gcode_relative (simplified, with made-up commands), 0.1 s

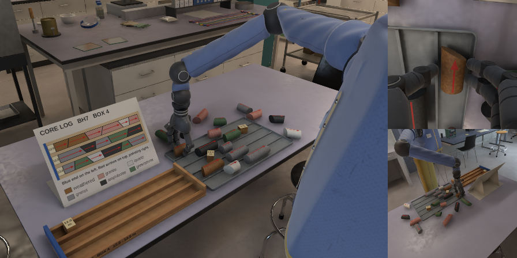R 753 -388 35, 5 -3 -100, 94 -35 6, 46, tips 0 -35 176, 15 33 178, -15 33 178. Base. Camera 102 650 857, 42 -75 -51, -87 -49 0

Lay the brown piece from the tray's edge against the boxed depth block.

G91 G1 X0.0 Y0.0 Z0.0 A0.0 B0.0 C0.0 S39.0
M100 (thumb) 0.0 2.6 0.0
M100 (index) 0.0 -2.2 -0.1
M100 (middle) 0.0 -2.8 -0.1
